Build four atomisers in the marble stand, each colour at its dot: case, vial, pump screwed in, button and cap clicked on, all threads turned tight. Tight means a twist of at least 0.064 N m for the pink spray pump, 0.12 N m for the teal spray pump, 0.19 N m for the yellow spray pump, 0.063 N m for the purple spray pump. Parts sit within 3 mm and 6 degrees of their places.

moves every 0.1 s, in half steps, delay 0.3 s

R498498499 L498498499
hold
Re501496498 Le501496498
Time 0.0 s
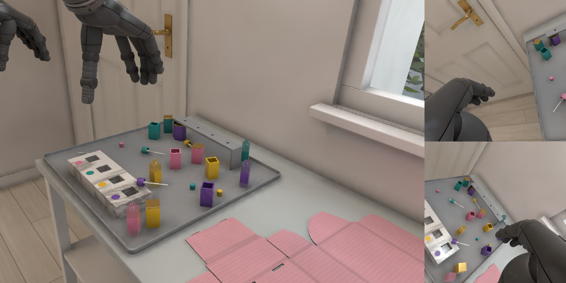C526 R465540378500600500542500591096t515488623i521606624m504606625r487607622l472604602e441512282 L394552452500600500458500409096t515512623i521394624m504394625r487393622l472396602e309518454

hold
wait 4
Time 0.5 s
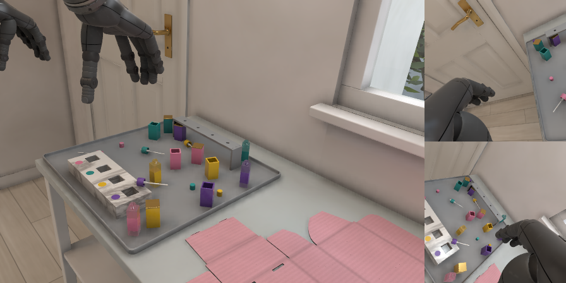C526 R465540378500600500542500591096t515488623i521606624m504606625r487607622l472604602e441511282 L394552452500600500458500409096t515512623i521394624m504394625r487393622l472396602e309518454

B501498498
B502491491
B505480479
B508468466
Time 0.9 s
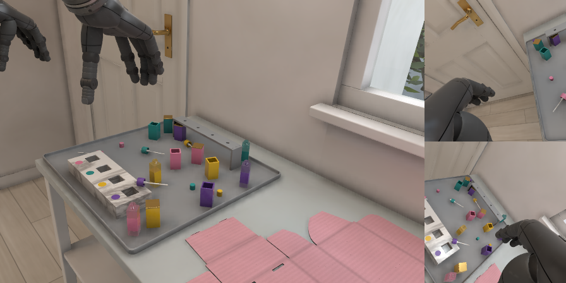C526 R465541378500600500542500591096t515488623i521606624m504606625r487607622l472604602e441511282 L394552452500600500458500409096t515512623i521394624m504394625r487393622l472396602e309518454

B511457454
R508502498 B512449446
B513443441
B513442440
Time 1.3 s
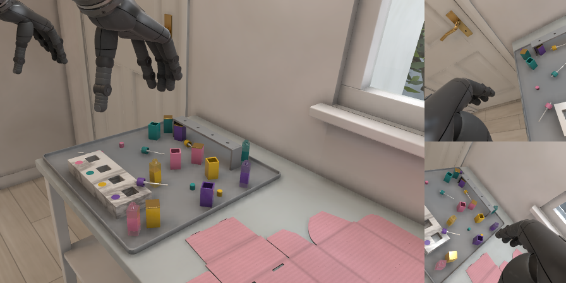C526 R476540367500600500548500588096t515488623i521606624m504606625r487607622l472604602e444511275 L410552445500600500452500412096t515512623i521394624m504394625r487393622l472396602e322518454

B513443440
B512448444
B511453450
B509462460
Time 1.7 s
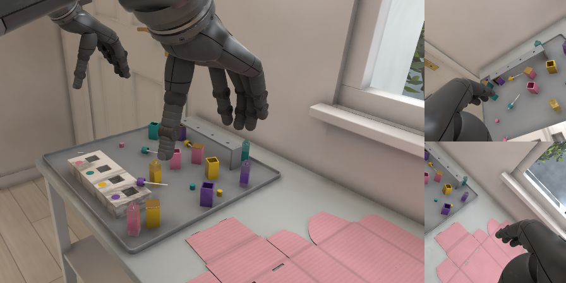C526 R503541336500600500562500578096t515488623i521606624m504606625r487607622l472604602e454511251 L451552424500600500438500422096t515512623i521394624m504394625r487393622l472396602e363518448

B507473471
B504486484
hold
hold
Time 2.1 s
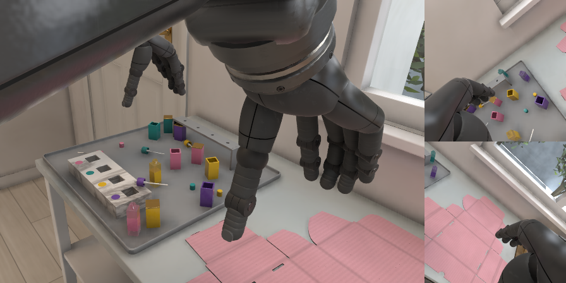C526 R518541308500600500572500569096t515488623i521606624m504606625r487607622l472604602e459511229 L479552402500600500428500431096t515512623i521394624m504394625r487393622l472396602e397518437

hold
hold
hold
hold
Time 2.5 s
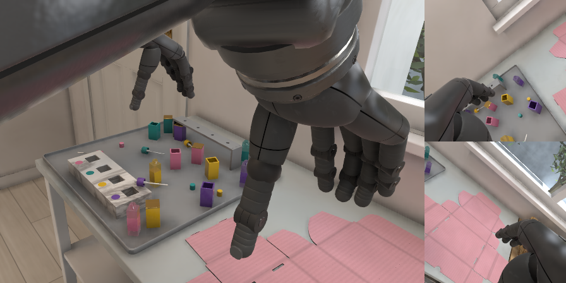C526 R518540306500600500574500568096t515488623i521606624m504606625r487607622l472604602e459511225 L480552401500600500427500432096t515512623i521394624m504394625r487393622l472396602e403518435

hold
hold
hold
hold
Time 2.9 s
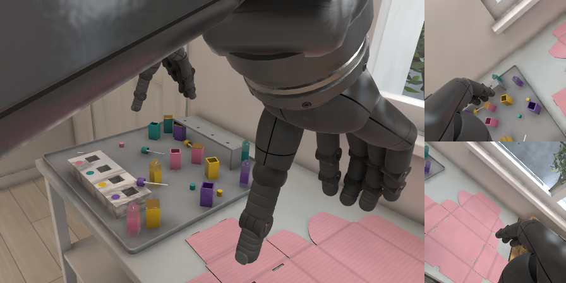C526 R519541305500600500574500568096t515488623i521606624m504606625r487607622l472604602e459511225 L482552400500600500427500432096t515512623i521394624m504394625r487393622l472396602e404518435

hold
Lm500501500
Li498500500m500515500r500508501l500502501
Li496500500m500547485r500538496l502520507
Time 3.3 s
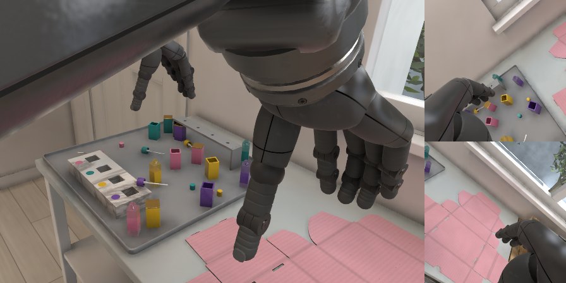C526 R519540305500600500574500568096t515488623i521606624m504606625r487607622l472604602e460511225 L481552400500600500427500432096t515512623i521394624m504394625r487393622l472396602e404518435

Li495500500m501554465r502562471l505551498
Lm502539454r502552450l507561471
Li498500500m502516466r503524452l505539452
Ll502512465
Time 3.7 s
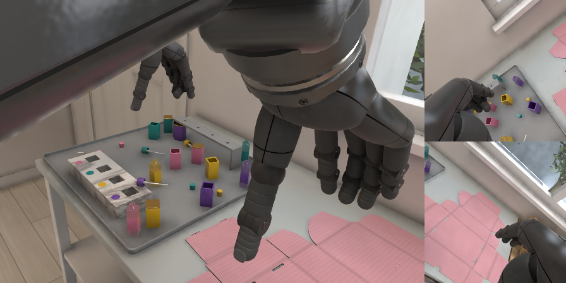C526 R519540305500600500574500568096t515488623i521606624m504606625r487607622l472604602e460511225 L481552400500600500427500432085t515512623i518395624m504430617r487421620l473410608e404518435

Ll500499484
hold
R492498510502498499500t500505501i500495501m500494500r500495500l500496502 L491504504499496498500t500495501i500505501m500500499l500500497
R482498527508492500500t500511501i500489501m500489500r500489500l500492504 L480514511497488497500t500489502i500511502
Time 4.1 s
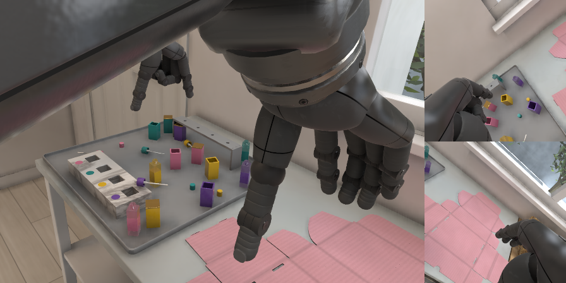C526 R519540305500600500574500568096t515488623i521606624m504606625r487607622l472604602e460511225 L481552400500600500427500432072t515512623i515395624m506456575r490460567l479462564e404518435

R472508549515486502500t500511501i500487501m500488500r500488500l500493504 L468532519495480495500t500488501i500512501
R464522567523480502500t500512500i500488500m500488500r500488500l500495502 L463552524492472492500t500488500i500513500
R462534574526476505500t500512500i500489500m500488500r500488500l501494503 L461566525491466490500t500490500i500511500
R462538576528472505500t500512500i500489500m500488500r500488500l501492503 L463568524493464489500t500489500i500512500
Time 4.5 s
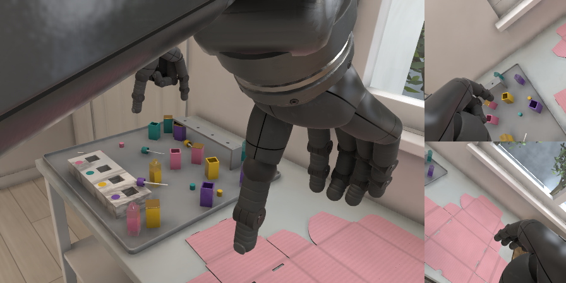C526 R517541308500600503571498570086t515496624i521596626m504598625r488598622l472598605e460512225 L479554401501600499430500429060t515504625i515403625m506456574r490460566l478461560e403519436

R463538572529472507500t500512500i500489500m500488500r500488500l500488502 L464566520493464489500t500488500i500512500
R464538567529472507500t500511500i500489500m500488500r500488500l500486501 L465566517495464489500t500490500i500512500e490536515
R467538563527472509500t500509500i500495500m500495500r500495500l500489500 L467564517495464489500t500491500i500510500e487522514
R469538562527472509500t500502500i500496500m500496500r500496500l500496500 L468566519495464489500t500491500i500505500e488510509
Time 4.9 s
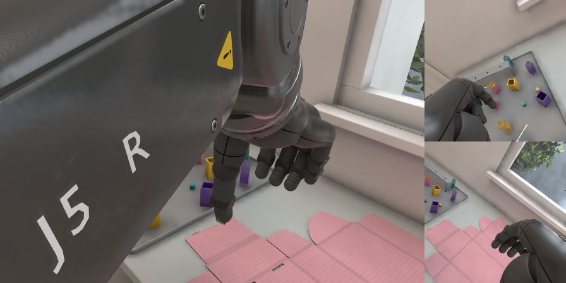C526 R511547323495598520559487579056t515511624i521582626m504583625r488583622l473590609e466520225 L473566406509599495447500415038t515490625i515419626m506456574r490460566l478461560e399526441

R469540562525470510500t500502500l500497500 L468570519495464489500t500498499i500505499e492520508
R471540562525470510500t500505499i500494499m500497499 L470572518497466488500t501483496i502520495m500500498r500499498l501499498e496532507
R471540562523470510500t500501500i500499500m500499500l500499500 L475568515497470488500t500497500i500501500m499500500r500499500l501500500e498540507
R472540559524472512500i500501500l500499500 L482556511497476490500t501488498i501509498m500500499r500500499l500500499
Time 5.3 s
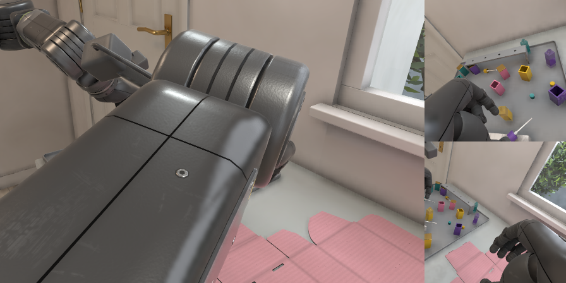C526 R504555335484592535545475586039t515519625i521573626m504574625r488574622l472577609e472528226 L467579409518598494469500405020t515478625i515430625m506456574r490460566l478461560e396531444

R471542562522470513500 L489538505498484494500t499505501i498490502m500500501r500500501l500500501
R471546562522470513500 L494516502
R469548564522470513500
R469552564520470513500 L498498501t500503501
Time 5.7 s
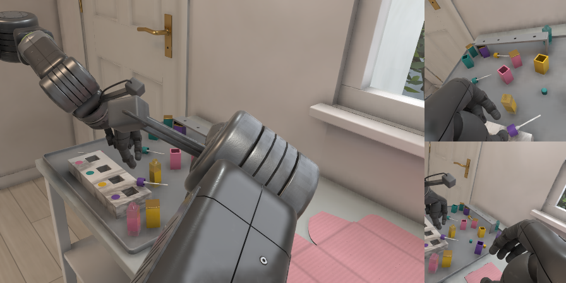C526 R499562346471585543531465589035t515521624i521571625m504572625r488573622l472575609e480536231 L464591412525597496486500401008t516470623i516438624m506456573r490460566l479461559e395538446

R474548557518474512500 Li500499500
R478544543513480509500
R486530524508488506500
R492514510
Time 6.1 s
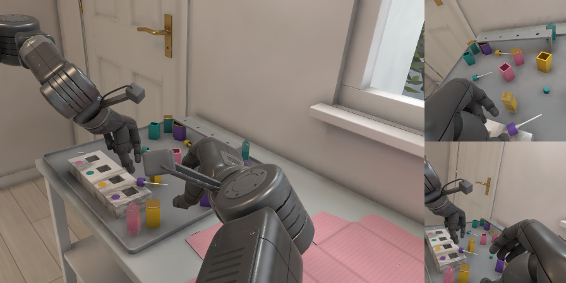C526 R493572360452574547515454587036t515521624i521572625m504572625r488573622l472575609e490547241 L463593412526597497489500401016t515475624i515431625m506456574r490460566l479461560e395539446

hold
hold
hold
hold
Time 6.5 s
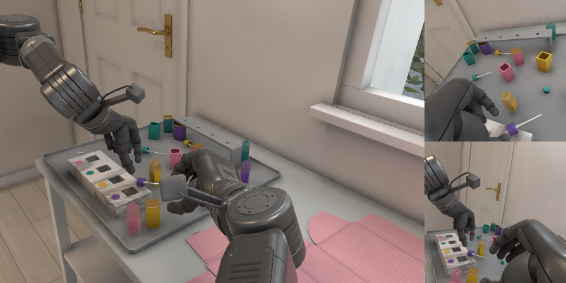C526 R490578365446570547510450586036t515521624i521572625m504572625r488573622l472575609e494555247 L463593412526597497489500401017t515476624i515431625m506456574r490459566l479461560e395539446

hold
R496496499
L496496501
hold
R498496501500498500500
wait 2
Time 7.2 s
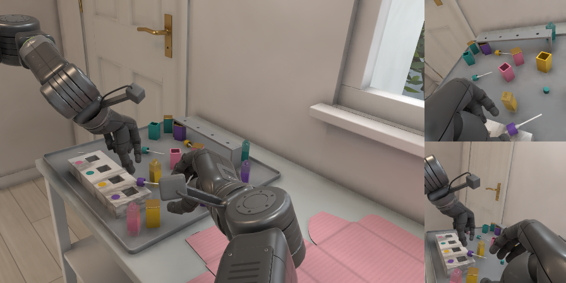C526 R490578364446570547511450586036t515521624i521572625m504572625r488573622l472575609e494555247 L463593412526597497489500401017t515476624i515431625m506456574r490459566l479461560e395539446

L502518499
L508538498
L510548499500498500500
L510542499
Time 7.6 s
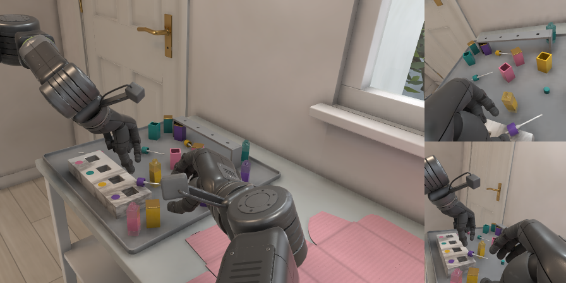C526 R490577364446570546510450586036t515521624i521572625m504572625r488573622l472575609e494555248 L463593412526597497489500401017t515476624i515431625m506456574r490459566l479461560e395539446

L506530498
L504522499
L500512500
hold
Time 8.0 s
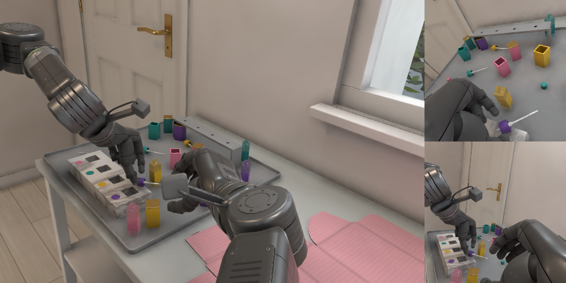C526 R491577364446570546510450586036t515521624i521572625m504572625r488573622l472575609e494555248 L465601412525597497490500401017t515476624i515431625m506456574r490459566l479461560e397544445

hold
Lt500496500i500502500
Lt500494500i500504500
Li500504500
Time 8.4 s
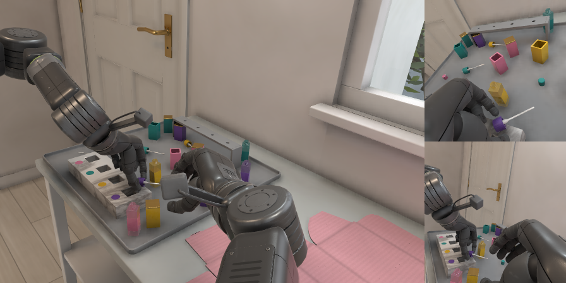C526 R490577364446570547510450586036t515521624i521572625m504572625r488573622l472575609e494555248 L466604412526597497490500401017t515476624i515431625m506456574r490459566l479461560e398546444

Lt500495500i500504500
Lt500496500i500504500
L498498501t500495500i500505500
Lt500494500i500503500
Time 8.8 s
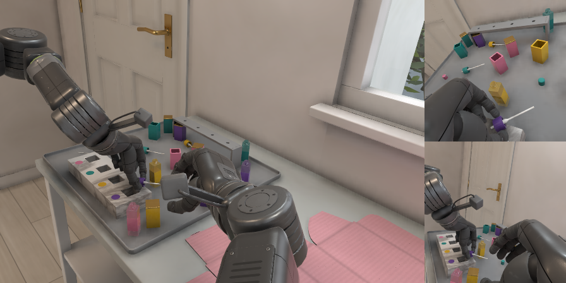C526 R490577364446570547510450586036t515521624i521572625m504572625r488573622l472575609e494555248 L466604412526597497490500401010t515470625i515435625m506456574r490459566l479461560e398546444

Lt500493498i501505498r500500499l500500499
Lt501487495i502512496m500500497r500500497l500500497
Lt502482493i503517494l501500497
Lt502483494m500500497r500500497
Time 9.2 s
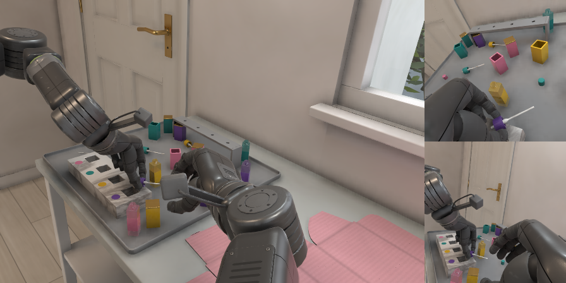C526 R490577364446570547510450586036t515521624i521572625m504572625r488573622l472575609e494555248 L466604411526597497490500401006t515468625i515437626m506456574r490459566l479461560e398546444

Lm500500497r500500497l501499497
Lm500500497
Lm500500497r500500497l500500498
Lm500500497r500500497l500500498
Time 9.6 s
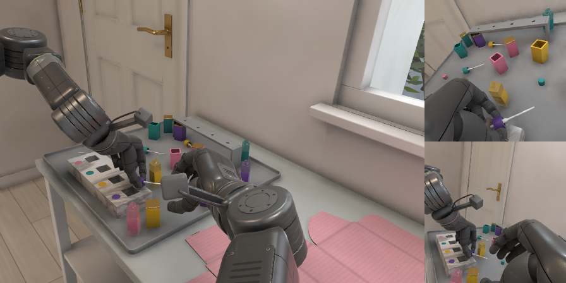C526 R490577364446570547510450586036t515521624i521572625m504572625r488573622l472575609e494555248 L466604412526597497490500401004t515466624i516438625m506456571r490460563l479461557e398546444

hold
L498488501502502499500i502517494m500500497r499499497l500499498e502486499
L499468502e499476502
L496448516500506500500e481466513
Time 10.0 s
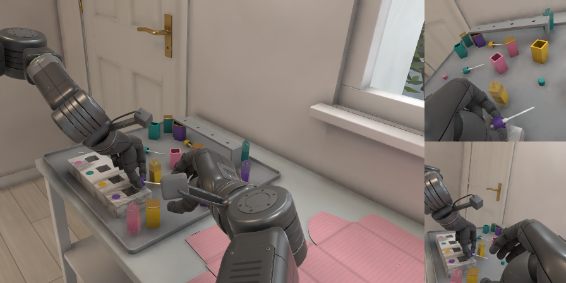C526 R490577364446570547510450586036t515521624i521572625m504572625r488573622l472575609e494555248 L466604412526597497490500401004t515466624i516438625m506456567r491460559l479460553e398546444

L490438542500512500500m500499498r500499499l500499499e455462526
L484450572500520500500e426468540
L481474592500524500500e406482545
R496498501 L479504601498524501500r500498499e400500543
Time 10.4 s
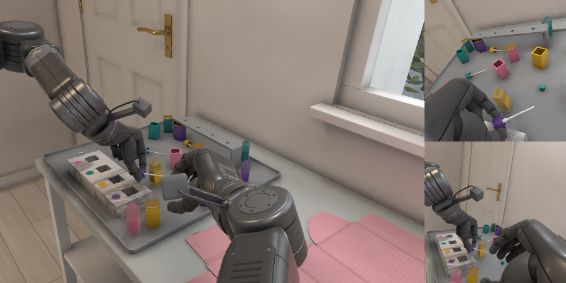C526 R491577364446570547510450586036t515521624i521572625m504572625r488573622l472575609e494555248 L466598413525597497487500401004t515466624i515438625m507456564r490459557l479459552e397543445

L479524601500524500500e407512533
L482542589499522498500e418522526
L484554572499520498500e436526517
L489556551500516500500
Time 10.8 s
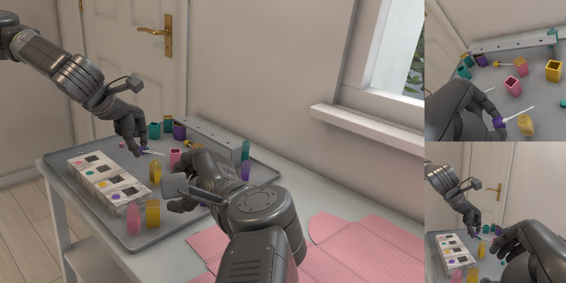C526 R490577365446570547510450586036t515521624i521572625m504572625r488573622l472575609e494555248 L463595430524597493472500404005t515466624i515438625m507455563r490457556l478458551e381538453

L491548529502512499500
L495534512502508499500
L497516503
hold
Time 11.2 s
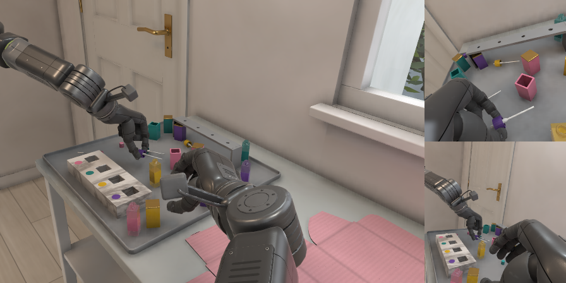C526 R490577365446570547510450586036t515521624i521572625m504572625r488573622l472575609e494555248 L460605443523597489460499408005t515466624i515438625m507455563r490457556l478458551e368543457

hold
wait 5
L499504498499500498500
L498510499
L498514501497500497500
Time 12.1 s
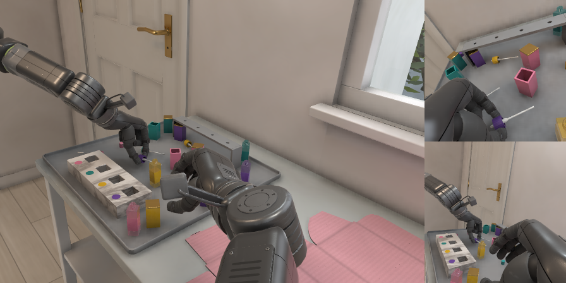C526 R490577364446570547510450586036t515521624i521572625m504572625r488573622l472575609e494555248 L460608444523597490458500409005t515466624i515438625m507455563r490457556l478458551e367545457

L496514501
L498512501
L498508501
L498504501
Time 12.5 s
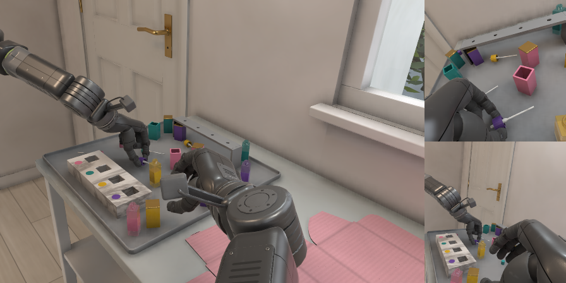C526 R490577364446570547510450586036t515521624i521572625m504572625r488573622l472575609e494555248 L460610444524596489458500409005t515466624i515438625m507455563r490457556l478458551e366547457

hold
hold
hold
Lt501492498i501509498
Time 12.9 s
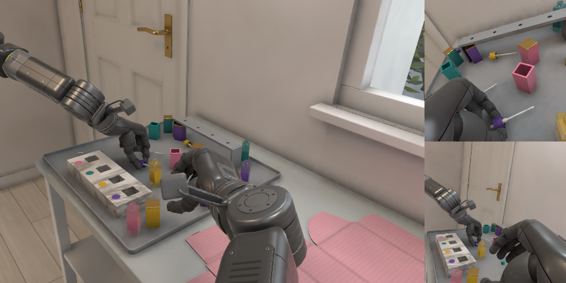C526 R490577364446570547510450586036t515521624i521572625m504572625r488573622l472575609e494555248 L460612444525596488458500409005t515466624i515438625m507455563r490457556l478458551e366548457

Lt499500500i500501500
Lt500501500i500499500
Lt500501500i500499500
Lt500502500i500498500
Lt500503500i500498500
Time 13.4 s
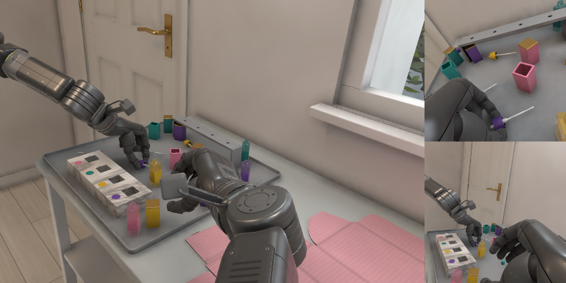C526 R490577364446570547510450586036t515521624i521572625m504572625r488573622l472575609e494555248 L460612444525596488458500409007t515468624i515437626m507455563r490457556l478458551e366548457

Lt500506500i500496500m500502503r500502504l500501503
Li500498500m500502505r500501503
Lm500501509r500502507l501502506
Lm500500506r500501504
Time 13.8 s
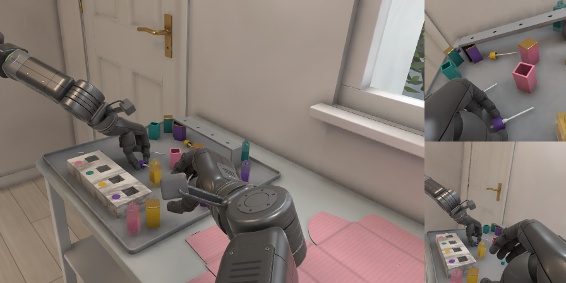C526 R490577364446570546510450586036t515521624i521572625m504572625r488573622l472575609e494555248 L460612444525596488458500409010t515470624i515434626m507455563r490457556l478458551e366548457

L499486498m500500503r500500504l500500503
L499466498500502500500m500500502r500500502l500500502
L514446498502510501500t500505500i500495500m500500502r500500502e506468500
L540442496503522505500e530460494
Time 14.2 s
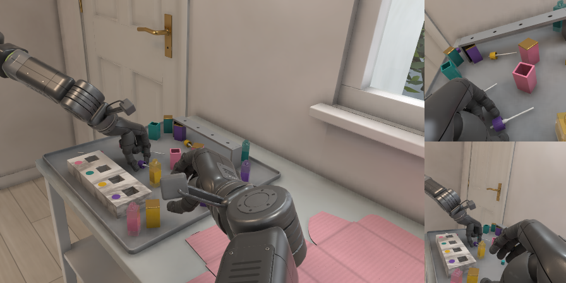C526 R490577364446570546510450586036t515521624i521572625m504572625r488573622l472575609e494555248 L460612444525596488458500409014t515474624i515432626m507457571r490459563l479461557e366548457

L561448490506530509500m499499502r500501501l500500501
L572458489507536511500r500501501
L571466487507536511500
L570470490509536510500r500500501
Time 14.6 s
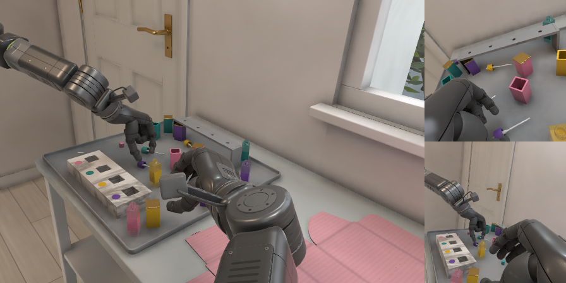C526 R490577364446570547510450586036t515521624i521572625m504572625r488573622l472575609e494555248 L465603443521597488450500414021t515478624i515428626m507457573r490459565l479461559e368543457

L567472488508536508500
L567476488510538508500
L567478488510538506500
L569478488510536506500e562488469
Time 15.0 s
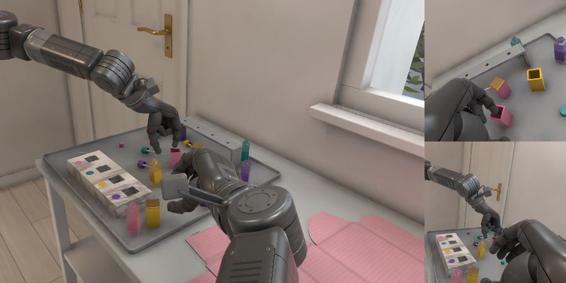C526 R490577364446570546510450586036t515521624i521572625m504572625r488573622l472575609e494555248 L478597441511599489431500428022t515479624i515427626m506456574r490460566l478461560e379538453

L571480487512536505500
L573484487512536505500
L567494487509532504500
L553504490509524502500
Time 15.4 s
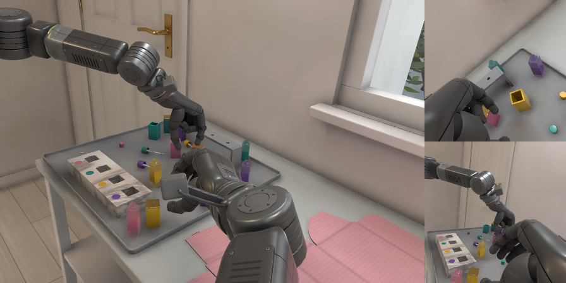C526 R490577364446570546510450586036t515521624i521572625m504572625r488573622l472575609e494555248 L492593439504600493415500447022t515479624i515427626m506456574r490460566l478461560e390537448

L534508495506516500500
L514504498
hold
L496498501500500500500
